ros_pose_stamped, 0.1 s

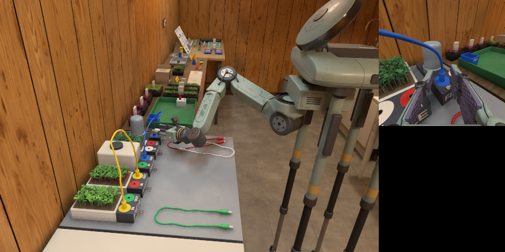R 805 -87 86, 79 -58 -21, -59 -80 0, 34. Base. Camera 560 1157 751, 7 -89 -45, -100 -9 2
pose: {position: {x: 0.8051, y: -0.0869, z: 0.0864}, orientation: {x: 0.738, y: -0.245, z: 0.598, w: 0.195}}
gripper: {position: 0.0344}
base: {forward: 0.0000, left: 0.0000, turn_left: 0.000}

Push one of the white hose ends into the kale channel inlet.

pose: {position: {x: 0.7791, y: -0.0689, z: 0.1124}, orientation: {x: 0.783, y: -0.249, z: 0.540, w: 0.182}}
base: {forward: -0.0001, left: 0.0000, turn_left: 0.000}
